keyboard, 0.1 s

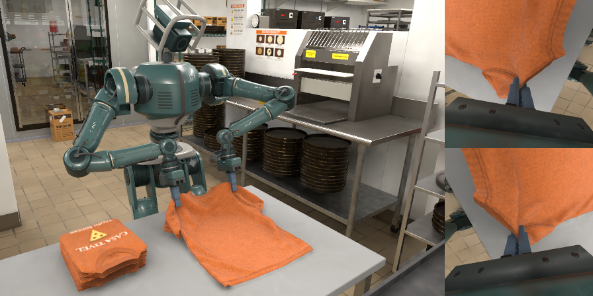R -152 607 1160, 19 94 -27, 53 -33 -78, 3. L 56 608 1303, 18 94 -27, -53 33 78, 3. Base. Camera 675, 1 32 95, 100 -2 0

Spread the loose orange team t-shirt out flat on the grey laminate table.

R> x3 L> x3
